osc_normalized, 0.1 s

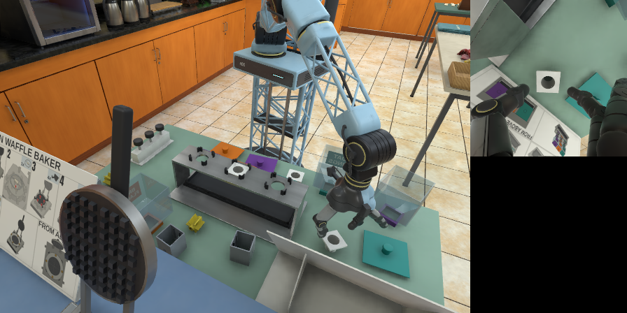R 549 667 94, -1 -1 -100, -86 51 0, 73, tips 0 -49 176, 30 122 159, 0 47 178, -30 125 157. Camera 1123 800 732, -58 -54 -61, -69 72 2

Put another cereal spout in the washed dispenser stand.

[0.000, 0.001, -0.010, 0.000, 0.000, 0.000, 0.03, 0.000, 0.000, 0.000, 0.000, 0.000, 0.000, 0.000, 0.000, 0.000, 0.000, 0.000, 0.000]
